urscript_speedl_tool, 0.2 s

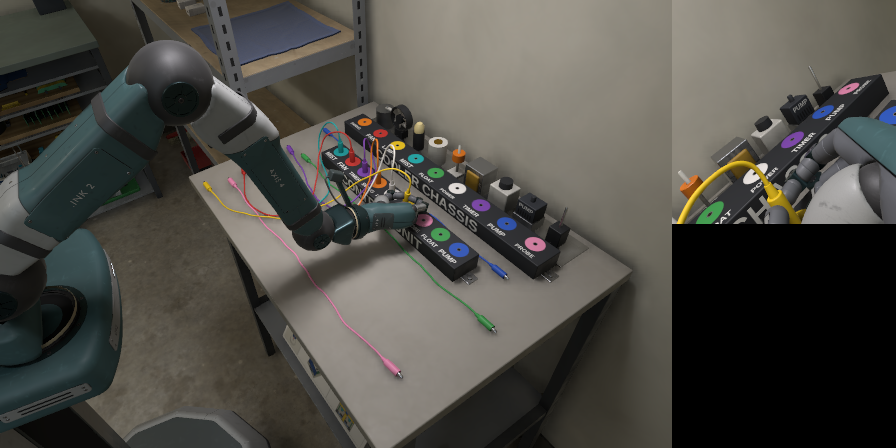R 99 630 727, 38 32 87, 91 3 -41, 0, tips 20 36 106, 19 57 107, 7 45 63. Base. Camera 1537, -5 69 72, 100 8 0

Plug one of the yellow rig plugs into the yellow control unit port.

speedl(in_tool([0.030, 0.003, -0.008, 0.00, 0.00, 0.00]), a=5)
rq_move(255)
set_thumb([0.000, 0.000, 0.000])
set_index([0.000, 0.000, 0.000])
set_middle([0.000, 0.000, 0.000])
set_base([0.000, 0.000, 0.00])
